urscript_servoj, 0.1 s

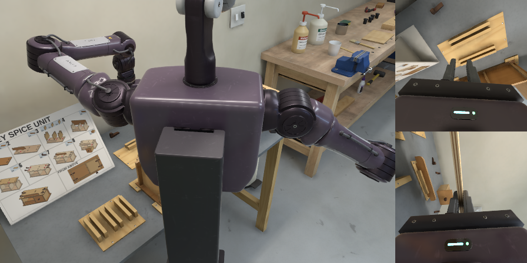R joints 1 61 -30 104 -3 28 139, 532 -175 201, 62 78 -1, 1 1 100, 9. L joints 118 61 -124 103 -78 11 -30, 465 339 210, 0 0 -100, 36 -93 0, 24. Torso joints 830. Base. Camera -586 -77 901, 79 11 -60, 12 -99 -1
servoj([0.0143, 1.0592, -0.5169, 1.8088, -0.0448, 0.4970, 2.4202]) # right
rq_move(235) # right
servoj([2.0608, 1.0709, -2.1593, 1.7985, -1.3701, 0.1841, -0.5225]) # left
rq_move(200) # left
set_torso([0.830])
set_base([0.000, 0.000, 0.0000])

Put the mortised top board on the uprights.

servoj([-0.0853, 1.0797, -0.5071, 1.9493, 0.0175, 0.4184, 2.3910]) # right
rq_move(254) # right
servoj([2.0607, 1.0715, -2.1596, 1.7992, -1.3697, 0.1831, -0.5224]) # left
